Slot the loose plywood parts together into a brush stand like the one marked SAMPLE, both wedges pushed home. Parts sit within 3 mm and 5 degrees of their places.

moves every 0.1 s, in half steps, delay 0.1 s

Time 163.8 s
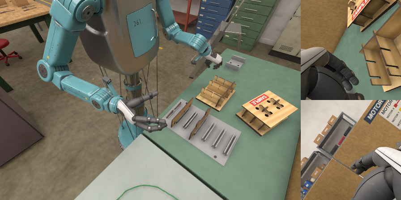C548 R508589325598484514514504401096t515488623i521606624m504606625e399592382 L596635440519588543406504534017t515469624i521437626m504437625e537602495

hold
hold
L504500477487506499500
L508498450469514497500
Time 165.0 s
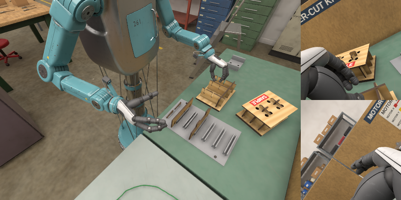C548 R508589325598484514514504401096t515488623i521606624m504606625e399592382 L595635409505592461418526550017t515469624i521437626m504437625e537602504

L434504481458526551500
L423504485464526555500
L416506488473526558500
L417516492481524555500
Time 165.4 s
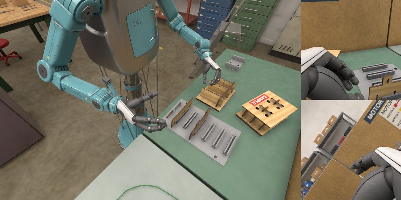C548 R508589325598484514514504401096t515488623i521606624m504606625e399592382 L581635404471575440420515558017t515469624i521437626m504437625e545596512

L445544496489516537500
L478572498496506517500
L493578498
L497570499
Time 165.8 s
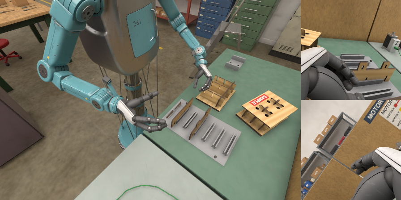C548 R508589325598484514514504401096t515488623i521606624m504606625e399592382 L568645403446558439425499566017t515469624i521437626m504437625e547595511

L500550500
L501532502
L501516502
L500506500
